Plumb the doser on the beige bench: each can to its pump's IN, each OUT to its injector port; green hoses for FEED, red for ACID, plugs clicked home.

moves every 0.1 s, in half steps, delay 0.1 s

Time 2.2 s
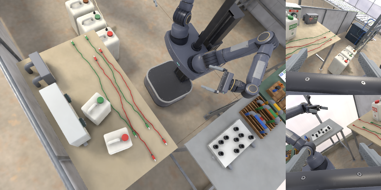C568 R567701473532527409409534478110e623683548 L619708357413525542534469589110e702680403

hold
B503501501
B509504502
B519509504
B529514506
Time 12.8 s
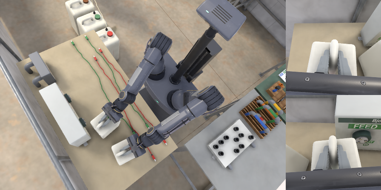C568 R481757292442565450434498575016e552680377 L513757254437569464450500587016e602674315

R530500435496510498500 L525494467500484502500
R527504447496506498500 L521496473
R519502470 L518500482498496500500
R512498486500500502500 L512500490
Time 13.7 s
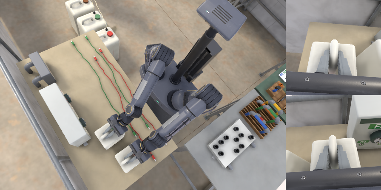C568 R486757280439565453439500579016e555685370 L517758248441568457442501582016e601674315

hold
hold
R500498502
R502492506 L502492506500500500500
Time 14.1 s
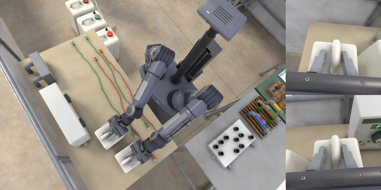C568 R487757279439564453439500579034e555685369 L518758247440568458442500582034e602674315

R508472514 L512472512500498500500
R517450522498502498500 L522452519502494502500e515486548
R517430532494506496500 L533440525504488506500e516482568
R507426542490508496500 L537440523506480510500e510486578
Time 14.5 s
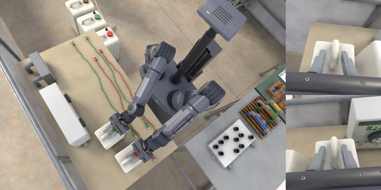C568 R490749282439564453441502580034e556681376 L522750250441568456439497579034e605671323

R491436550488512496500 L536452517508472512500e498492580
R479454559488516494500 L536468511508466514500e482500580
R472474569490516494500 L534482503506464516500e470504573
R464488579492518496500 L534494497504462516500e462510565
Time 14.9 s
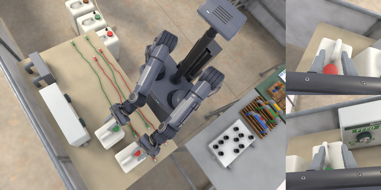C568 R486739294437562454449511585034e557675387 L529743252445565448424486563034e603670339

R460502587494518496500 L536504493504462516500e453514557
R458512593496520494500 L536510491502464514500e449518551
R454520601498520494500 L536514487500462514500e447522545
R453526605500520496500 L534520489500464514500e447524537
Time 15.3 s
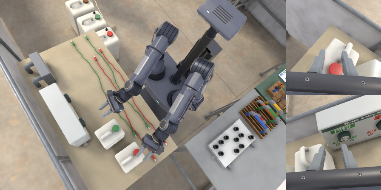C568 R478741313433563461462516591034e557672395 L536745250454561435412476540034e594673350

R453532609500522496500 L536524487500464514500e451524529
R457532607500522496500 L534524487498466512500e460518517
R459534611500524494500 L534526489496466512500e474512505
R461534609502524494500 L532528489496468512500e500496480
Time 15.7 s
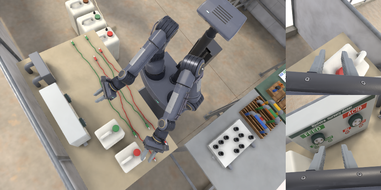C568 R468748336430566472477517596034e557671402 L543750247466556424407467517034e587677354

R463534609502524496500 L534528491496470510500e531480449
R467536611502526496500 L538530493496470508500e533480443
R471536611504528496500 L536528497494472506500e511490458
R473534607504528496500 L532526499496474504500e489502476
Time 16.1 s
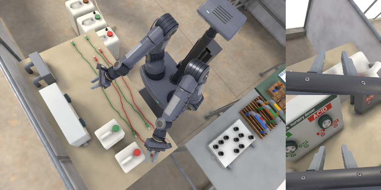C568 R461755358428568485496516599034e556670403 L550756245480552417408461498034e591674345

R478532599504526496500 L530524501498476504500
R486528584504522498500 L528522503500480502500
R490528580504524498500 L530520507502482498500
R492532584504526498500 L532520509504480494500
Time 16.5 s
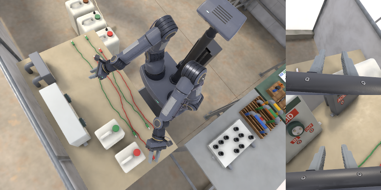C568 R457762377429570500513514598034e556671399 L556761245492551415410460484034e586676344

R496536592506530498500 L536522513506478492500
R499542604508532498500 L541524521510476490500
R505546606508536500500 L547526529514474486500
R513546608508538500500 L549528541518472482500
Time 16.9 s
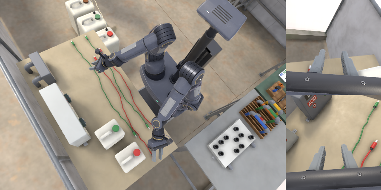C568 R457771398432571519535509593034e553675387 L564766249511556418411469467034e586676343

R519546608510540500500 L547532553520472480500
R525542603508540500500 L542534565518474480500
R530538601508540500500 L536540579516476482500
R536534599506540498500 L532546593514478482500
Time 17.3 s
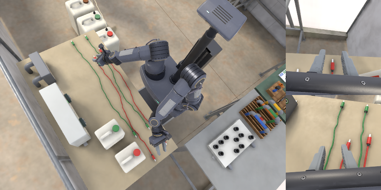C568 R462780419441569542561504579034e547684372 L573774262534563430416487448034e585676341

R538530589506536498500 L526552599510482484500
R536532583504532498500 L520560598506484484500
R528540569504524498500 L516568582502488488500
R517546556502518498500 L515570560500492492500
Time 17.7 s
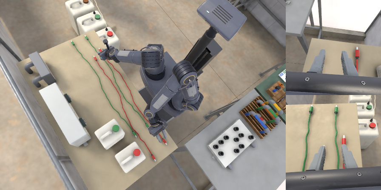C568 R468787436453568556577500564034e537692365 L577786281548561437421499438034e574682348

R509544538500512498500 L515558530
R503532522 L512540508502496500500
R500516508 L508520500
hold
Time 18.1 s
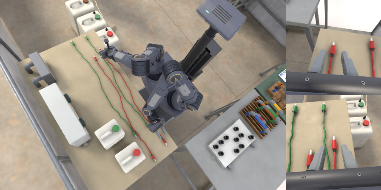C568 R469795442457569559580500560034e528701361 L579795285551560439423500436034e566689350

hold
R498508508500502500492 L508508492500498500500
R492520516 L516520484500496500500
R489534524500504502500 L523532473500492500500e460534487
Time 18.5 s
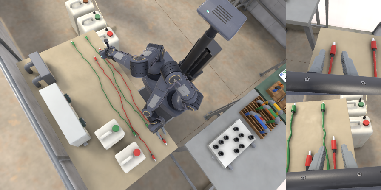C568 R468797443457569559581500559034e525704360 L581797283552560439424500435034e563691349

R489540528 L527536471500490500500e456540481
R491538522500502500500 L523534475e462538481
R494528514 L516528486
R498520508 L510522494
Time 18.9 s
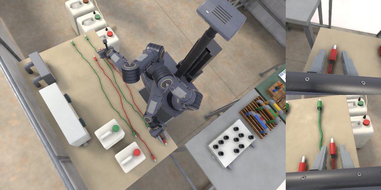C568 R466804448458568560582500558026e516715357 L585804278555560442427500432034e556698346

R500516506 L506518498
hold
L502502500
R502498500 L502500500500498500500
